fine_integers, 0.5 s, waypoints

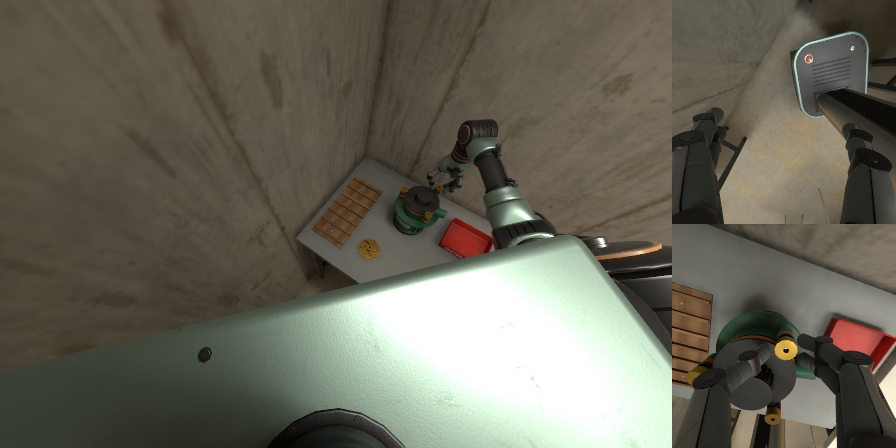R 486 -486 202, 0 1 -100, -48 -88 0, 29, tips 0 -24 145, 12 22 147, -12 23 146. L 70 275 53, 0 0 -100, -27 -96 0, 126, tips 0 75 146, 12 -74 147, -12 -74 147. Base. Camera 111 -15 867, 42 -10 -90, -23 -97 0
48569,-48572,20202,-30381,7768,63,2887,0,-2359,14539,1152,2223,14668,-1151,2253,14647,6990,27462,5344,-31108,4257,8,12610,0,7497,14555,1151,-7362,14675,-1151,-7388,14679,0,0,0

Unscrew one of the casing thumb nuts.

48643,-48710,19591,-22905,21384,48,2860,0,-2366,14534,1152,2234,14662,-1152,2191,14666,6990,27489,5338,-31106,4258,8,12610,0,7516,14543,1152,-7410,14652,-1152,-7399,14671,0,0,4
